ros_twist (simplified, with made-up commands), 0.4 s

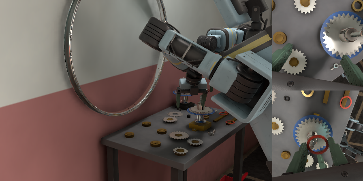R 400 -136 186, -1 0 -100, -91 -42 1, 41. L 418 -31 136, 23 -24 -94, -74 -68 -1, 100. Base. Camera -356 1330 620, 60 -76 -26, -79 -62 -1

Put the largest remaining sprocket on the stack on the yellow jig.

right_twist: {linear: {x: 0.019, y: 0.043, z: -0.095}, angular: {x: 0.00, y: 0.00, z: 0.00}}
right_gripper: {position: 0.030}
left_twist: {linear: {x: 0.010, y: 0.151, z: -0.170}, angular: {x: 0.40, y: 0.35, z: -0.07}}
left_gripper: {position: 0.100}
cmd_vel: {linear: {x: 0.000, y: 0.000}, angular: {z: 0.000}}
